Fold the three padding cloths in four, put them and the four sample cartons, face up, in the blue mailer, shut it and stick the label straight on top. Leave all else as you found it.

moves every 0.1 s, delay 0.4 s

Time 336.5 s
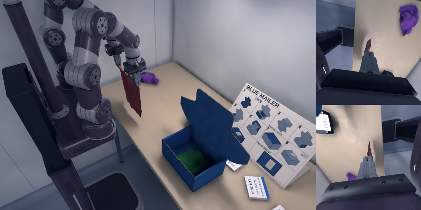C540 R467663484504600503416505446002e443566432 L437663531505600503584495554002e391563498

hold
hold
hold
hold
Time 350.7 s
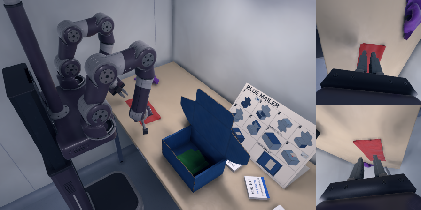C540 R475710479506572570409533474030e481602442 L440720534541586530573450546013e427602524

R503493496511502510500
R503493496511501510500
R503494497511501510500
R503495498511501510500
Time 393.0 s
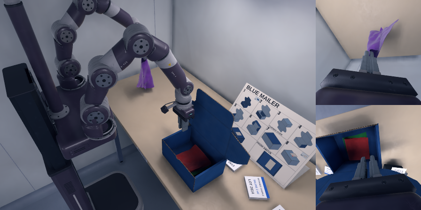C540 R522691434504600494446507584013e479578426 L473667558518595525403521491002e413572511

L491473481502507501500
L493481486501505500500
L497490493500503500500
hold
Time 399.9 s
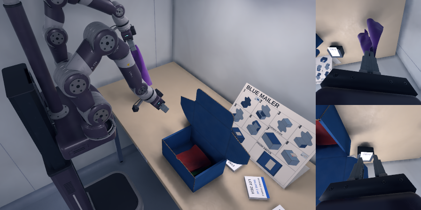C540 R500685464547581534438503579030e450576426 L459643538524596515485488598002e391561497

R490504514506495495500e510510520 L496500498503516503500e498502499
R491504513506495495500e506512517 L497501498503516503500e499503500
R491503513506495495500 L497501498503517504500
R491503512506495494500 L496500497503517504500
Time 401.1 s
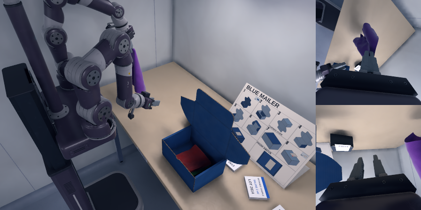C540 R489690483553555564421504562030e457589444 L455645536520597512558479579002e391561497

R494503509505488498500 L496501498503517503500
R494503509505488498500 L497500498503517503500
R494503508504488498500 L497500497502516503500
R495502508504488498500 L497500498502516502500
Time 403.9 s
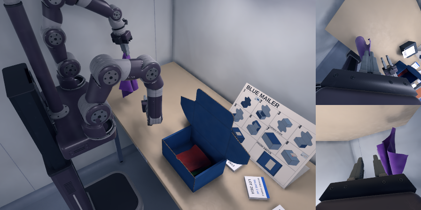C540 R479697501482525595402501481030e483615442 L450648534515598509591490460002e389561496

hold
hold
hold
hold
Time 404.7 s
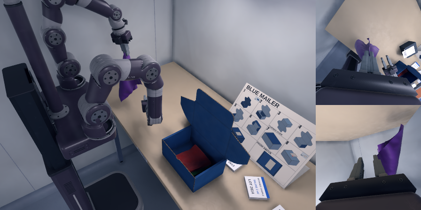C540 R479697501482525595402501481030e483615442 L450648534515598509591490460002e389561496

hold
hold
hold
hold
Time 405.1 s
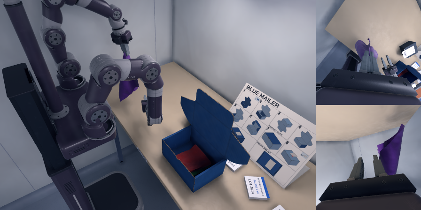C540 R479697501482525595402501481030e483615442 L450648534515598509591490460002e389561496

hold
hold
hold
hold
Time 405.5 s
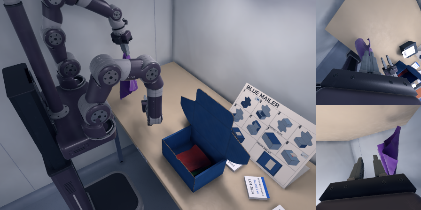C540 R479697501482525595402501481030e483615442 L450648534515598509591490460002e389561496

hold
hold
hold
hold
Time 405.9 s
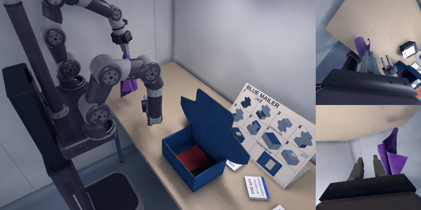C540 R479697501482525595402501481030e483615442 L450648534515598509591490460002e389561496

hold
hold
hold
hold
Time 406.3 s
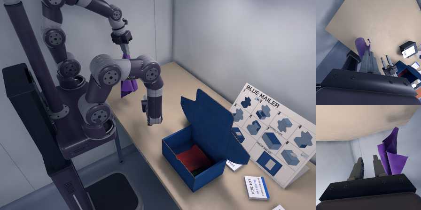C540 R479697501482525595402501481030e483615442 L450648534515598509591490460002e389561496

hold
hold
hold
hold
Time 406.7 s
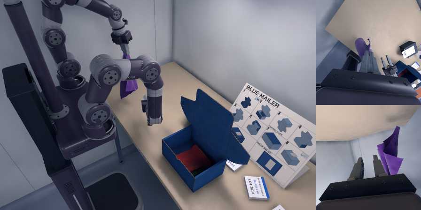C540 R479697501482525595402501481030e483615442 L450648534515598509591490460002e389561496

hold
hold
hold
hold
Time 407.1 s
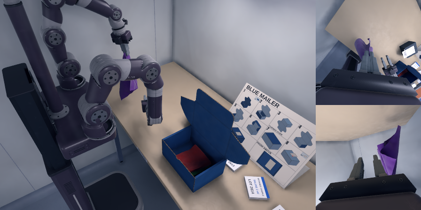C540 R479697501482525595402501481030e483615442 L450648534515598509591490460002e389561496

hold
hold
hold
hold
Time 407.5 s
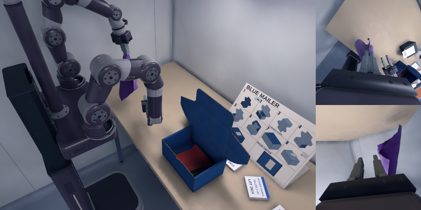C540 R479697501482525595402501481030e483615442 L450648534515598509591490460002e389561496

R495496499500502500500
R490493499500505500500
R484489499500507500500
R480487499500509500500
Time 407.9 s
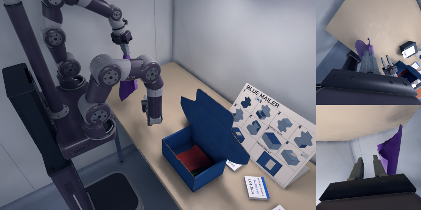C540 R479697501482525595402501481030e483615442 L450648534515598509591490460002e389561496

R478487500499510500500
R478487502499510500500
R478488504500510498500
R479490504500509496500
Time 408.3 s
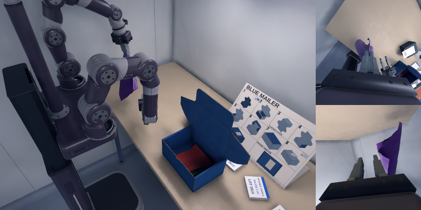C540 R475694501488525596401500488030e479612443 L450648534515598509591490460002e389561496

R484492504500506496500
R489495503500504498500
R494497501
hold
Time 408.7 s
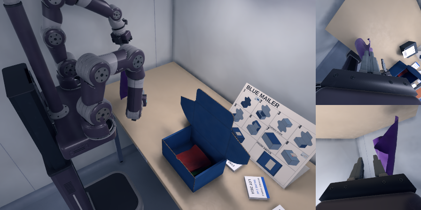C540 R465689503504526597400501504030e466606449 L450648534515598509591490460002e389561496

hold
hold
hold
hold
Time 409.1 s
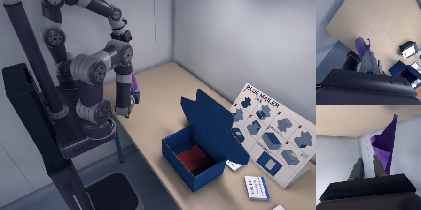C540 R460686504511526596401505510030e456603453 L450648534515598509591490460002e389561496

hold
hold
hold
hold
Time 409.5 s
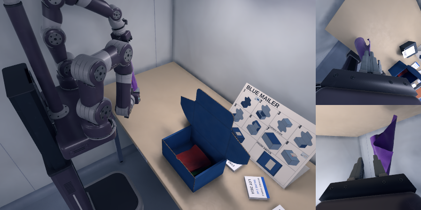C540 R460686504511526596401505510030e456603453 L450648534515598509591490460002e389561496

hold
hold
hold
hold
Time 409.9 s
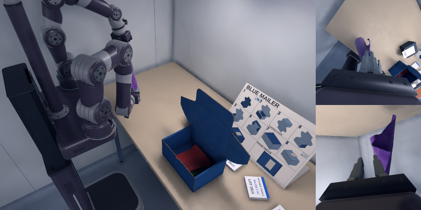C540 R460686504511526596401505510030e456603453 L450648534515598509591490460002e389561496

hold
hold
hold
hold
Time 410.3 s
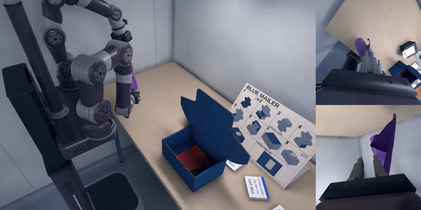C540 R460686504511526596401505510030e456603453 L450648534515598509591490460002e389561496

hold
hold
hold
hold
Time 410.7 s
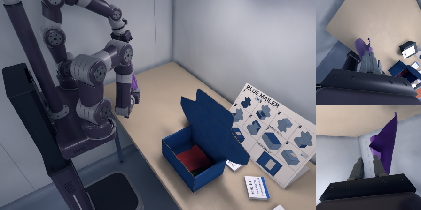C540 R460686504511526596401505510030e456603453 L450648534515598509591490460002e389561496

hold
hold
hold
hold
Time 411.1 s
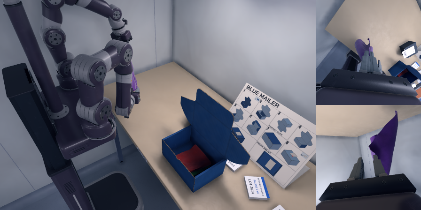C540 R460686504511526596401505510030e456603453 L450648534515598509591490460002e389561496

hold
hold
hold
hold
hold
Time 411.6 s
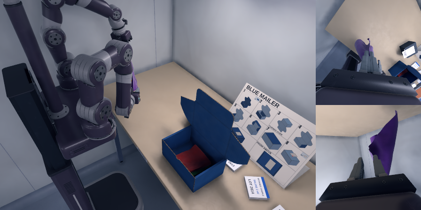C540 R460686504511526596401505510030e456603453 L450648534515598509591490460002e389561496

hold
hold
hold
hold
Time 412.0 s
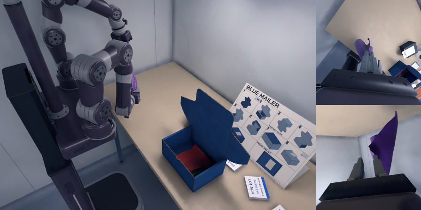C540 R460686504511526596401505510030e456603453 L450648534515598509591490460002e389561496

hold
hold
hold
hold
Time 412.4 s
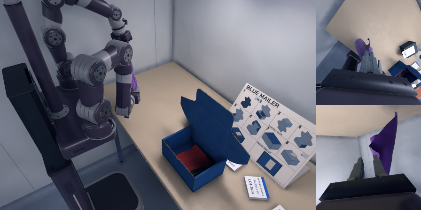C540 R460686504511526596401505510030e456603453 L450648534515598509591490460002e389561496

hold
hold
hold
hold
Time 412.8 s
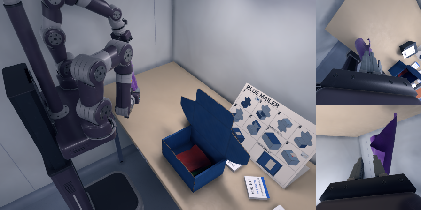C540 R460686504511526596401505510030e456603453 L450648534515598509591490460002e389561496

hold
hold
hold
hold
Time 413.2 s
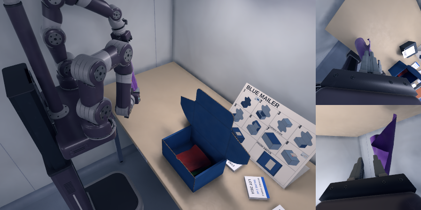C540 R460686504511526596401505510030e456603453 L450648534515598509591490460002e389561496

hold
hold
hold
hold
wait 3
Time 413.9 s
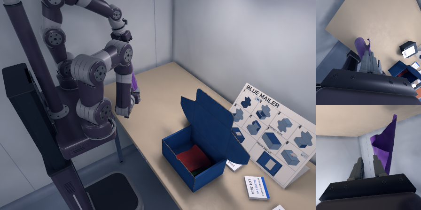C540 R460686504511526596401505510030e456603453 L450648534515598509591490460002e389561496

hold
hold
hold
hold
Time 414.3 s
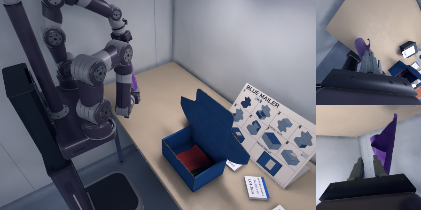C540 R460686504511526596401505510030e456603453 L450648534515598509591490460002e389561496

hold
hold
hold
hold
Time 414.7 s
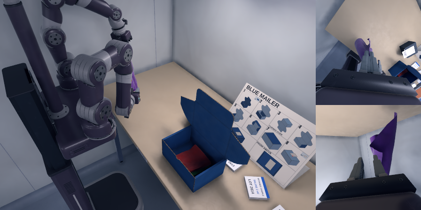C540 R460686504511526596401505510030e456603453 L450648534515598509591490460002e389561496

hold
hold
hold
hold
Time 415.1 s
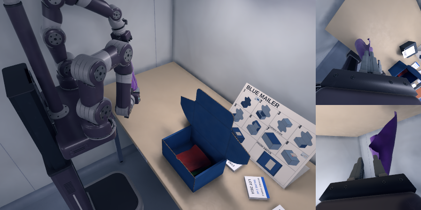C540 R460686504511526596401505510030e456603453 L450648534515598509591490460002e389561496

hold
hold
hold
hold
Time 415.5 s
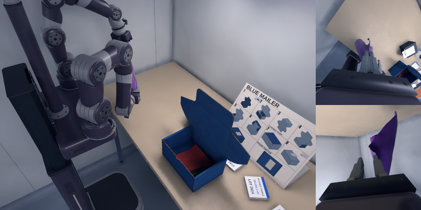C540 R460686504511526596401505510030e456603453 L450648534515598509591490460002e389561496

hold
hold
hold
hold
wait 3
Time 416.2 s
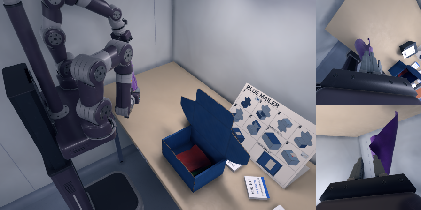C540 R460686504511526596401505510030e456603453 L450648534515598509591490460002e389561496

hold
hold
hold
hold
